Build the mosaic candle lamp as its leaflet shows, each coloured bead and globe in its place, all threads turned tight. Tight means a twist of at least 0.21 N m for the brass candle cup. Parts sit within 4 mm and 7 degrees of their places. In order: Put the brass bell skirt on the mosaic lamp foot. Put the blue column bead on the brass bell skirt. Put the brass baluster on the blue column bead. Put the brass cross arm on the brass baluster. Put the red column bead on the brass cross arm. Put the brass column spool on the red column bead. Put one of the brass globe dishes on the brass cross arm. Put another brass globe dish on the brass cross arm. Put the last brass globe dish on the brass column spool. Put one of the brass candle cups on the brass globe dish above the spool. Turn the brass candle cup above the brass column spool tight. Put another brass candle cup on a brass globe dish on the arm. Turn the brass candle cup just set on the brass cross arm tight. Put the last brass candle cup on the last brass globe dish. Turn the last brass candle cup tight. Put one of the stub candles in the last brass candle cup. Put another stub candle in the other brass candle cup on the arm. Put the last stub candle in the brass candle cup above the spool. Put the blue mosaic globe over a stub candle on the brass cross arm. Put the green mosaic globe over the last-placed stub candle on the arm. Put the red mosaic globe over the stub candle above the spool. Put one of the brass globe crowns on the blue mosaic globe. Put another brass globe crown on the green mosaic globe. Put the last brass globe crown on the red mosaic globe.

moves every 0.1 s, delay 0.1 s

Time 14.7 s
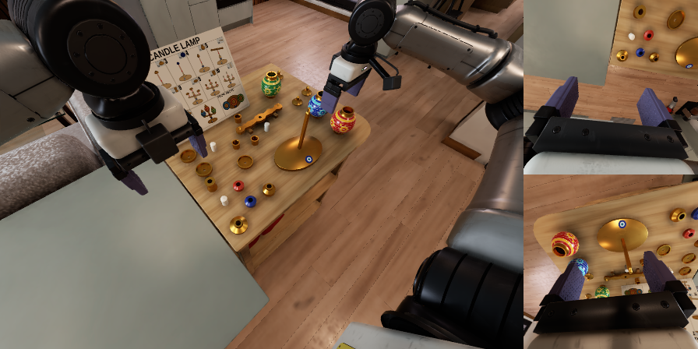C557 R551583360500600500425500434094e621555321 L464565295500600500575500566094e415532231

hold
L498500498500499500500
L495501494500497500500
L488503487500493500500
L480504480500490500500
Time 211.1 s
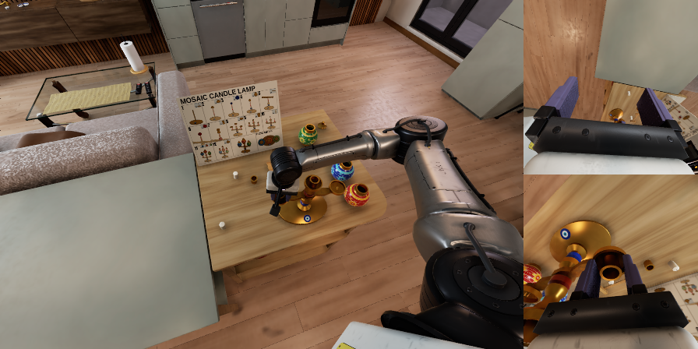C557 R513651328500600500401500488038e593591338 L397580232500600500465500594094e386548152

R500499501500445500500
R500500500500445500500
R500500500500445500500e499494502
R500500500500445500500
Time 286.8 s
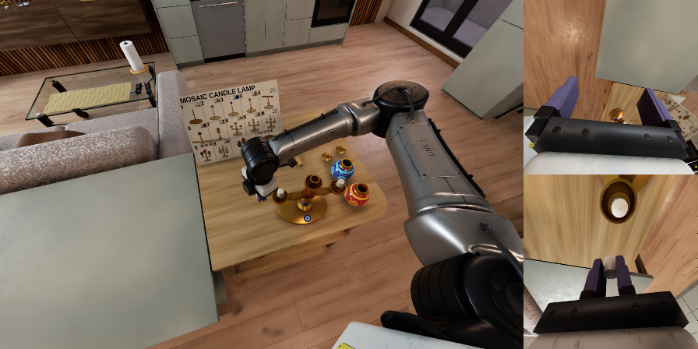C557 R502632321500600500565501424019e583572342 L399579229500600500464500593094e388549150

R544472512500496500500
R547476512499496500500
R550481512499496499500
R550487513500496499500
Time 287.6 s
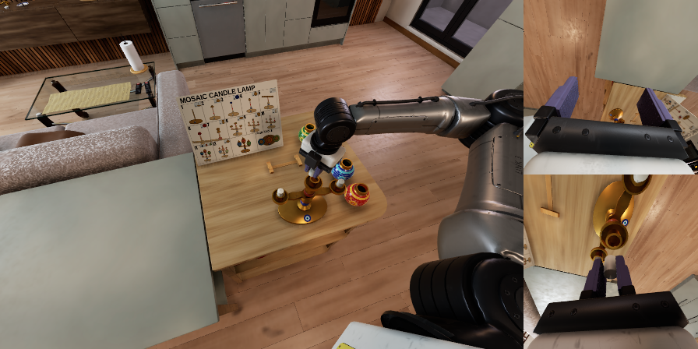C557 R540618330500600500573500432019e622569324 L399580229500600500464500593094e388549150

R503500501
hold
hold
hold
hold
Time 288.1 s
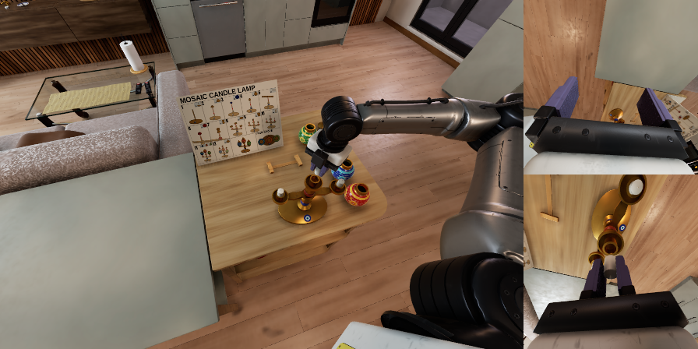C557 R541618331500600500574500433019e622569323 L399579229500600500464500593094e388549150

hold
R500508500
R500516501500500501500
R500518500
R500515500
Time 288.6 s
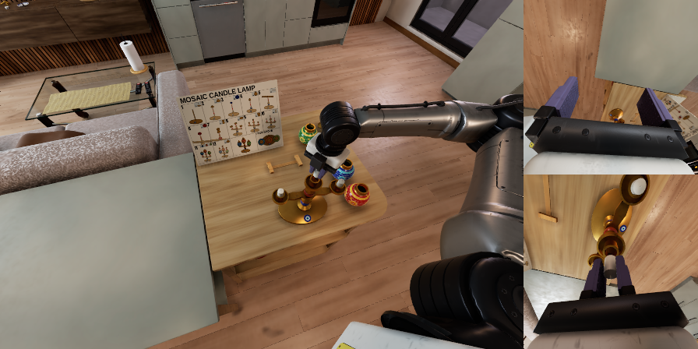C557 R541622331499600500574500433019e622569323 L399579229500600500464500593094e388549150

R500510500
R500506501
R500504500
R500505500
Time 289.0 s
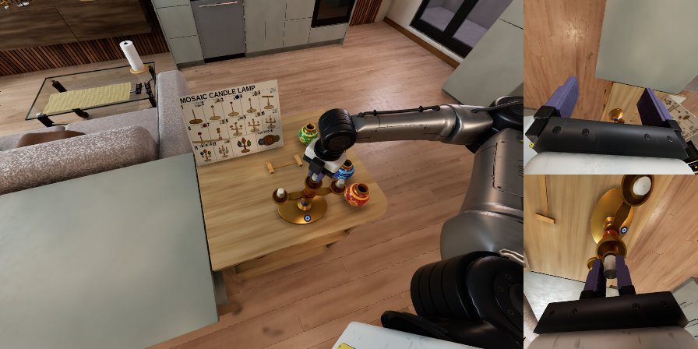C557 R541626331499600500574500432019e622570323 L399579229500600500464500593094e388549150

R500506500
R500507500
R500507500
R500506500
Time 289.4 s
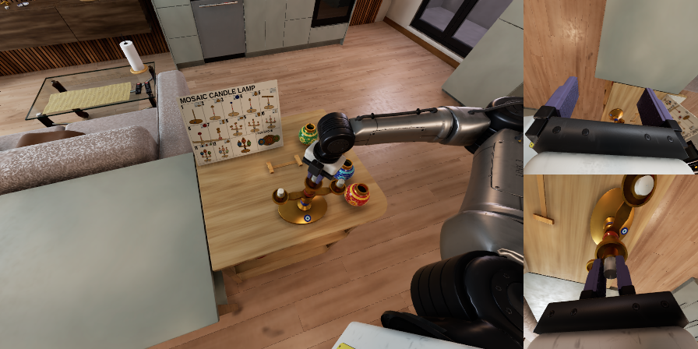C557 R541629331499600500574500433019e622571323 L399579229500600500464500593094e388549150

R500504500
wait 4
R500501500500500500521
hold
hold
hold
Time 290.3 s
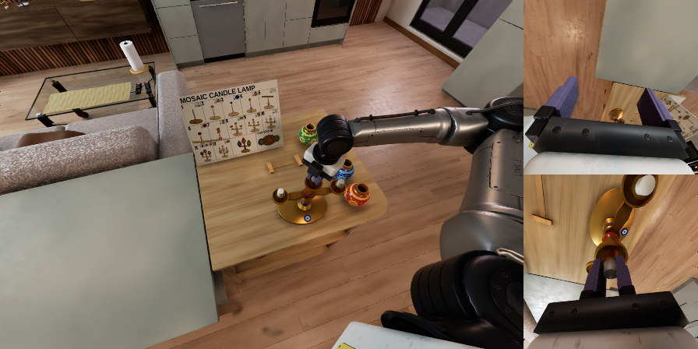C557 R541630331500600500574500432019e622571324 L399580229500600500464500593094e388549150

hold
hold
hold
hold
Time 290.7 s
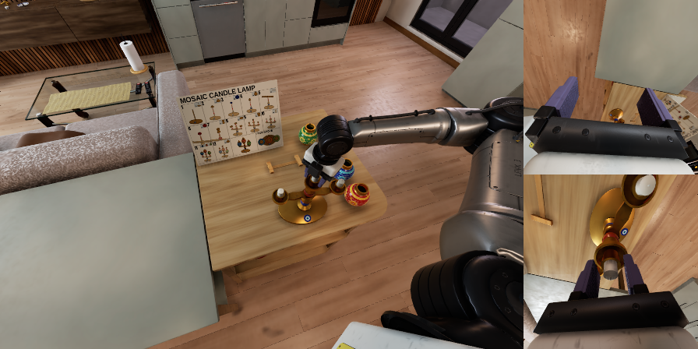C557 R541630331500600500574500432040e622571324 L399579229500600500464500593094e388549150

R500495500
R500487500
R500477500
R500467500
